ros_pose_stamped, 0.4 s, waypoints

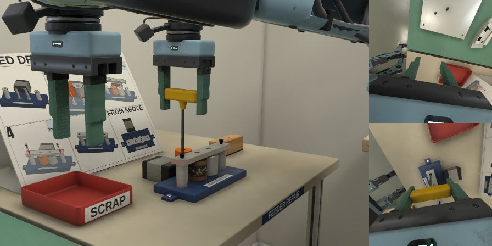R 479 89 174, 0 0 -100, 99 -14 0, 79. L 439 390 181, 1 0 -100, 100 -6 1, 50. Base. Camera 55 748 289, 53 -83 -19, -84 -54 0
right_pose: {position: {x: 0.4794, y: 0.0887, z: 0.1737}, orientation: {x: 0.754, y: 0.656, z: 0.001, w: 0.002}}
right_gripper: {position: 0.0793}
left_pose: {position: {x: 0.4386, y: 0.3904, z: 0.1811}, orientation: {x: 0.728, y: 0.685, z: 0.002, w: 0.005}}
left_gripper: {position: 0.0504}
base: {forward: 0.0000, left: 0.0000, turn_left: 0.000}

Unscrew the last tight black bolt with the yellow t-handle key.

right_pose: {position: {x: 0.4802, y: 0.0889, z: 0.1745}, orientation: {x: 0.964, y: 0.265, z: 0.001, w: -0.001}}
right_gripper: {position: 0.0693}
left_pose: {position: {x: 0.4388, y: 0.3903, z: 0.1811}, orientation: {x: 0.728, y: 0.685, z: 0.003, w: 0.004}}
